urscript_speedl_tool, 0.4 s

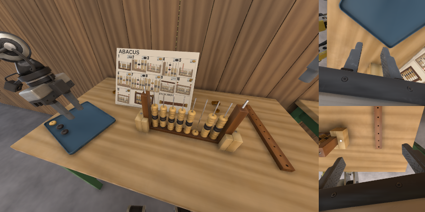R 416 114 238, 0 100 0, 100 0 -2, 110. L -303 264 274, 24 97 -2, 9 0 100, 36. Base. Head 1 41. Camera 400, 0 66 76, 100 0 0

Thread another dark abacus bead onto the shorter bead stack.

speedl(in_tool([0.000, 0.000, 0.000, 0.00, 0.00, 0.00]), a=5) # right
rq_move(0) # right
speedl(in_tool([0.228, -0.013, 0.055, 0.00, -0.01, -0.03]), a=5) # left
rq_move(171) # left
set_base([0.000, 0.000, 0.000])
set_head([0.00, 0.00])
